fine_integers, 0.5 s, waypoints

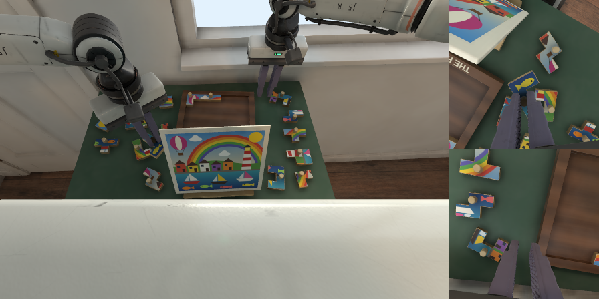R 572 -120 68, 5 1 -100, -1 100 1, 18. L 401 183 77, -1 1 -100, -62 79 2, 10. Base. Head 0 62. Camera 134 0 523, 47 0 -88, 0 -100 0
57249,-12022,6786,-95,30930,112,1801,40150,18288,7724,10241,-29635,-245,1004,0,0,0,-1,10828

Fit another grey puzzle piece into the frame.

56502,-19355,7053,-331,31402,46,1801,43409,3497,7728,409,-31378,-186,0,17,1,-5,-21,10811
